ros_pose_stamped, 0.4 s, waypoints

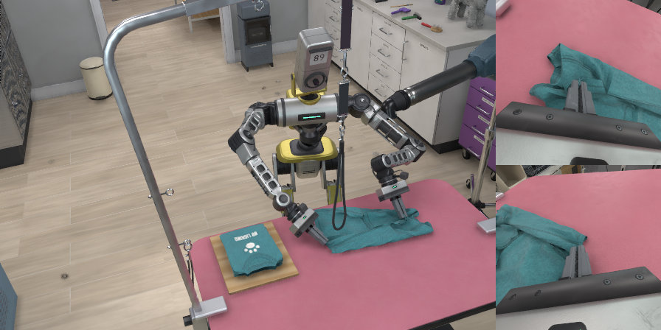R 662 -42 924, 57 66 -49, 76 -65 0, 3. L 577 270 939, 67 27 -69, 37 -93 0, 4. Base. Camera 1964 -279 2189, -82 -1 -57, 5 100 -8
right_pose: {position: {x: 0.6618, y: -0.0415, z: 0.9242}, orientation: {x: -0.785, y: -0.361, z: -0.457, w: 0.209}}
right_gripper: {position: 0.0026}
left_pose: {position: {x: 0.5766, y: 0.2701, z: 0.9389}, orientation: {x: -0.904, y: -0.174, z: -0.384, w: 0.073}}
left_gripper: {position: 0.0037}
base: {forward: 0.0000, left: 0.0000, turn_left: 0.000}

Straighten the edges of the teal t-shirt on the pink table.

right_pose: {position: {x: 0.6621, y: -0.0413, z: 0.9239}, orientation: {x: -0.786, y: -0.361, z: -0.457, w: 0.210}}
right_gripper: {position: 0.0096}
left_pose: {position: {x: 0.5764, y: 0.2700, z: 0.9398}, orientation: {x: -0.904, y: -0.175, z: -0.382, w: 0.074}}
left_gripper: {position: 0.0187}
